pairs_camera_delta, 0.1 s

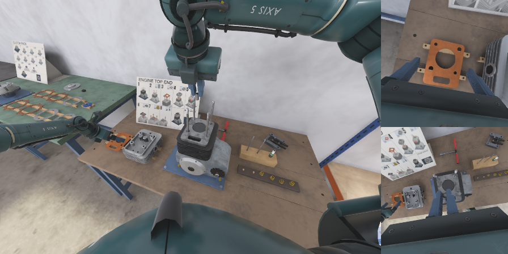R 19 -102 363, 13 39 91, 95 22 -23, 10. L -425 57 704, 16 31 94, 94 25 -25, 110. Base. Head -7 43. Camera 582, 0 -73 -68

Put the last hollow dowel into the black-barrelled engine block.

R: position x=-27 y=+5 z=+10 rotation rx=+0.5 ry=+1.1 rz=+1.7 grip=-2 | L: position x=+0 y=+0 z=+0 | base forward=+0 left=+0 turn_left=+0.0 | head pan=+0.2 tilt=+0.0
